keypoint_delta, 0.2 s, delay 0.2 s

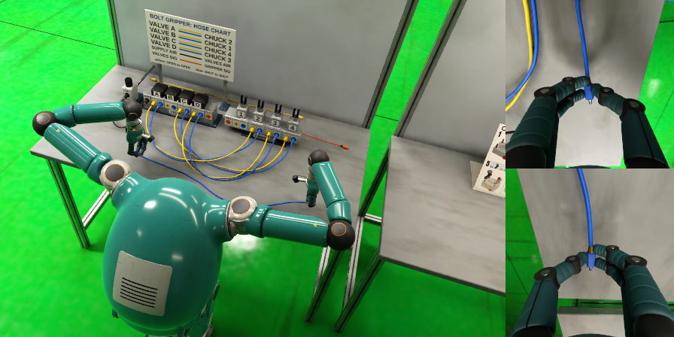R 331 1236 1003, 7 100 -1, 19 0 98, 6, tips 0 -10 145, 12 12 146, -12 13 147. L -379 1239 1223, -4 100 4, -41 2 -91, 4, tips 0 10 144, 12 -9 145, -12 -13 147. Base. Camera 1293, 6 73 69, 100 -8 0

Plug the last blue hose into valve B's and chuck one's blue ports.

R447433537506500510493500499t500520490i500485494m500483493 L504435515505501511509500498t500482490i500513495m500517493
